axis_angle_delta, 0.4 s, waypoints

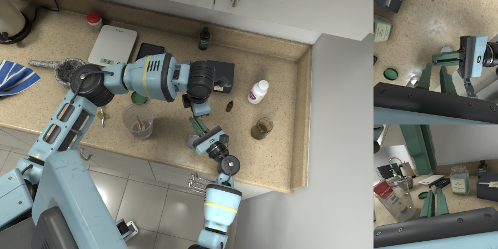R 573 252 126, -1 100 1, 100 1 -1, 7. L 573 254 188, 0 -1 -100, -31 -95 1, 20. Base. Camera 323 0 962, 24 28 -93, 84 -55 5

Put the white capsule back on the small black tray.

right position: 0.0 0.0 -0.1; rotation: -0.86 0.01 -0.51 0.1; gripper: 0.6
left position: 0.0 0.0 -0.7; rotation: -0.75 -0.01 0.66 0.3
base: 0.0 0.0 0.0
